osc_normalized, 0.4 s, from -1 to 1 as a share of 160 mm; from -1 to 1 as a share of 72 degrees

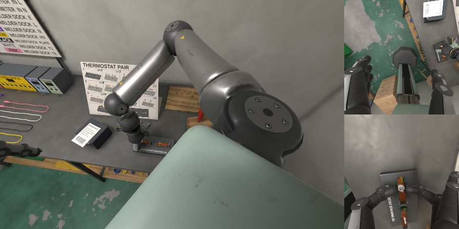R 420 -218 40, 8 -12 -99, 50 -86 14, 16, tips 0 -18 129, 23 101 131, 0 16 131, -23 97 134. L 398 103 402, 0 0 -100, 0 -100 0, 126, tips 0 76 145, 23 -74 147, 0 -74 147, -23 -74 147. Base. Head -52 52. Camera 101 -60 674, 38 -48 -79, -79 -62 0

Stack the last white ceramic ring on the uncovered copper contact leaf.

[0.006, -0.002, 0.038, 0.000, 0.000, 0.000, 0.74, 0.000, 0.000, 0.000, 0.000, 0.013, -0.013, 0.000, 0.000, 0.000, 0.000, 0.008, -0.005, 0.000, 0.000, 0.000, 0.000, 0.000, 0.000, -1.00, 0.000, 0.000, 0.000, 0.000, 0.000, 0.000, 0.000, 0.000, 0.000, 0.000, 0.000, 0.000, 0.000, 0.000, 0.000, 0.000, 0.000]
